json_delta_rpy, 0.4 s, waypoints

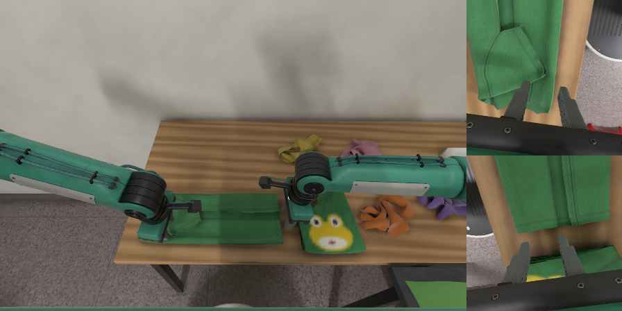R 419 -153 838, 0 8 -100, 100 0 0, 40. L 381 179 853, 12 3 -99, -98 14 -11, 40. Base. Head 0 49. Camera 133 1 1430, 66 0 -75, 0 -100 0

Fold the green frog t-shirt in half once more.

{"right": {"position": {"x": -14.5, "y": 6.1, "z": -6.4}, "rotation": {"roll": 8.6, "pitch": -0.8, "yaw": -0.2}}, "left": {"position": {"x": 46.7, "y": -55.4, "z": 15.4}, "rotation": {"roll": 1.8, "pitch": 5.6, "yaw": 3.7}}}
